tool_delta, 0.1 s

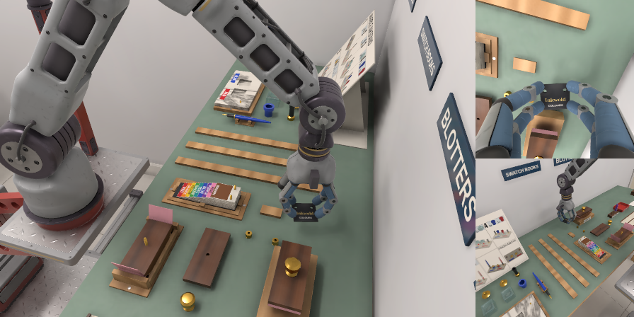R 145 571 516, 1 100 0, 100 -1 -4, 34, tips 18 -24 146, 18 27 147, -18 28 147, -18 -26 147. Base. Camera 1498, 0 65 76, 100 0 0

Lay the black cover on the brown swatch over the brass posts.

R517457492501500551485t500510497i500484495m500485496r500514496 B500500500
